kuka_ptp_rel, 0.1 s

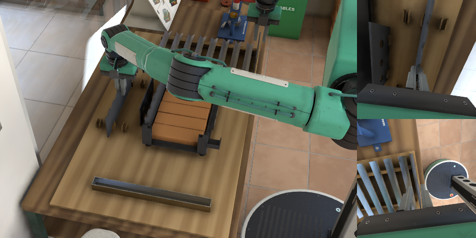R joints 105 78 -108 140 -91 85 -34, 372 -325 121, 0 0 -100, -100 -9 0, 20. L joints 97 5 -118 50 -66 74 -45, 758 48 73, -1 0 -100, 100 8 0, 4. Torso joints 640. Base. Camera 252 1129 1121, 19 -68 -71, -96 -29 2

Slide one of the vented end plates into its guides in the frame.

R: PTP_REL {A1 0.04, A2 0.09, A3 0.02, A4 0.13, A5 -0.01, A6 0.03, A7 0.04}
L: PTP_REL {A1 1.11, A2 0.42, A3 0.36, A4 0.96, A5 0.18, A6 0.72, A7 0.43}
L: GRIP(0.0)
